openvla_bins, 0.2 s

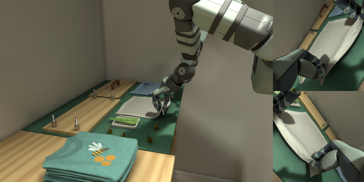R 157 17 1012, -4 95 32, -98 -10 19, 1, tips 13 23 104, 18 36 103, 3 36 104, -10 38 102. L 103 72 856, -2 95 32, 89 16 -42, 1, tips 14 -26 105, 19 -41 105, 2 -40 106, -11 -38 103. Base. Camera 378, -1 -95 -31

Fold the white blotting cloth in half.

128 128 129 128 128 128 0 128 128 128 128 128 128 128 128 128 128 128 128 129 128 127 128 128 128 0 128 128 128 128 128 128 128 128 128 128 128 128 128 128 128
